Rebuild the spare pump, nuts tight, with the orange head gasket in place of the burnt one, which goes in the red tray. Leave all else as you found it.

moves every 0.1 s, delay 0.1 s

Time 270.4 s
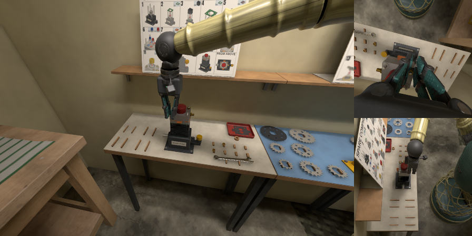C534 R494573365500600500408500540012e596483310

R492500505500552500500e470475481
R494500507500552500500e468475480
R495500508500552500500e466476479
R497500508500552500500e465478479
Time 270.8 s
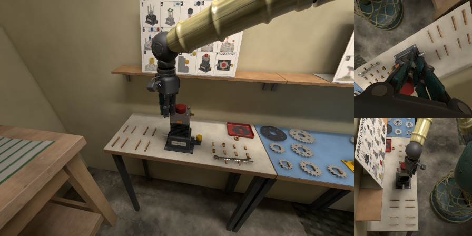C534 R491573368500600499461500592012e583473302

R498500509500552500500e464479478
R500500509500551500500e463481478
R501500508500548499500e464483479
R501500505501530499500
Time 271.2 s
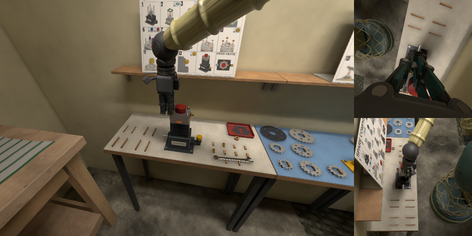C534 R491573372499600499535501594012e568465294

R500500501501507499510
R499500496501481500507
R498500492500460500500e529512516
R500500491500451500500e536518521
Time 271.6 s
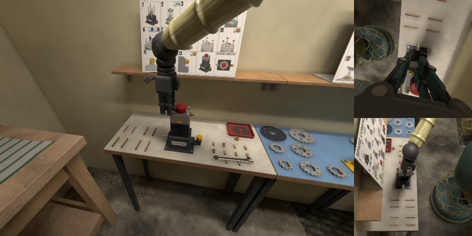C534 R491573371500600500514500599019e572467296

R501499492501450500500e536520521
R502499491501449500500e535521520
R504500491500449500500e533522520
R506501492500449500500e533524520
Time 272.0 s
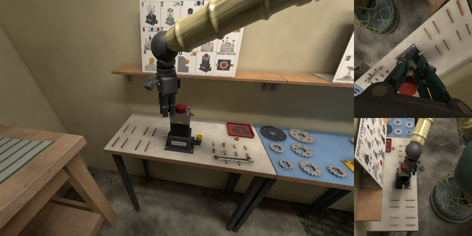C534 R492573367500600500441500581019e587475305

R508500494500450500500e531525520
R509500495500450499500e529526519
R508500497500453499500e525525517
R505500499500471500500
